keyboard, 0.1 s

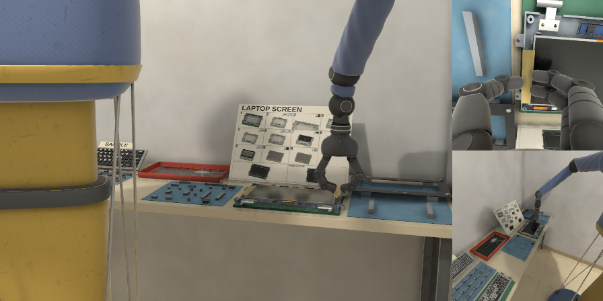R 343 414 1587, -1 100 1, -96 -1 27, 10, tips 0 -18 158, 15 15 160, -15 15 160. Base. Camera 442, 0 18 98, 100 0 0

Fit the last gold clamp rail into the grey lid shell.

> f4 x10
